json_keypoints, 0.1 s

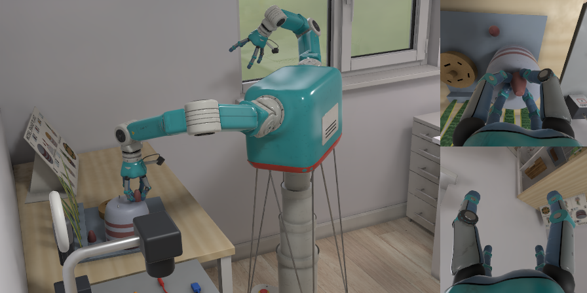R 328 -279 434, 65 1 -76, 53 72 46, 126, tips 0 -73 123, 72 0 123, 0 72 123, -72 0 123. L 337 552 154, 0 0 -100, -100 0 0, 18, tips 0 22 123, 11 0 122, 0 -10 122, -19 0 122. Base. Camera -674 1853 920, 44 -82 -35, -89 -46 -5
{"right": {"points": [250.5, -280.7, 525.8, 289.5, -331.4, 400.7, 366.5, -226.8, 467.6], "thumb": [0.0, -72.6, 123.2], "index": [72.4, 0.0, 123.2], "middle": [0.0, 72.4, 123.3], "ring": [-72.5, 0.0, 123.2]}, "left": {"points": [337.0, 551.8, 274.1, 317.7, 552.4, 154.1, 355.9, 552.3, 154.0], "thumb": [0.0, 22.0, 122.9], "index": [10.9, 0.0, 121.6], "middle": [0.0, -9.6, 122.1], "ring": [-19.1, 0.0, 121.6]}, "base": [0.0, 0.0, 0.000]}

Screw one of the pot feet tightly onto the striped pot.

{"right": {"points": [251.3, -279.3, 525.9, 290.2, -330.2, 400.9, 367.3, -225.5, 467.6], "thumb": [0.0, -72.5, 123.2], "index": [72.3, 0.0, 123.3], "middle": [0.0, 72.3, 123.3], "ring": [-72.3, 0.0, 123.3]}, "left": {"points": [338.1, 553.7, 272.9, 326.9, 560.1, 153.0, 348.5, 550.4, 152.8], "thumb": [0.0, 3.0, 113.0], "index": [-9.2, 2.0, 108.7], "middle": [-1.0, 11.4, 108.1], "ring": [2.8, 2.0, 109.8]}, "base": [0.1, 0.0, 0.000]}
